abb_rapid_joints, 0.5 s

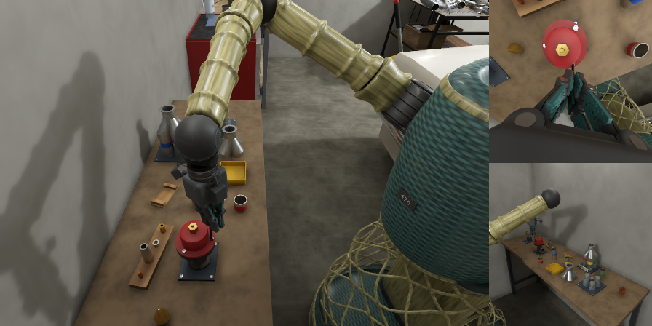R joints 124 33 59 110 -63 -69 -59, 670 -61 199, -4 5 -100, -84 -55 1, 4. Torso joints 588. Camera 688 374 735, -17 -75 -64, -98 22 0
MoveAbsJ [123.7,32.5,58.7,110.0,-63.1,-69.5,-58.8], vmax, fine, tool0;
g_MoveTo 4.0;
Set_torso [587.9];

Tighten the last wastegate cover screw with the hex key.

MoveAbsJ [127.6,30.3,53.4,110.2,-61.8,-64.0,-22.2], vmax, fine, tool0;
g_MoveTo 0.0;
Set_torso [589.4];
